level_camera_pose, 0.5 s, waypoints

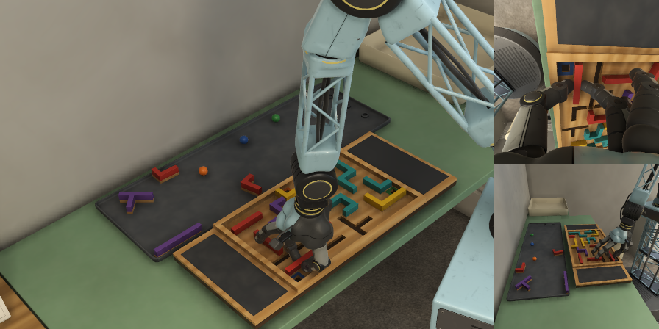R 36 1164 1162, -10 98 17, -65 -19 74, 9, tips 0 -16 176, 30 100 173, 0 16 178, -30 100 173. Base. Camera 1231, -4 61 79, 100 7 0
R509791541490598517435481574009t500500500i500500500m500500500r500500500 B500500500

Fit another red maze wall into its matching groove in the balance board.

R509791541494600507435491575007
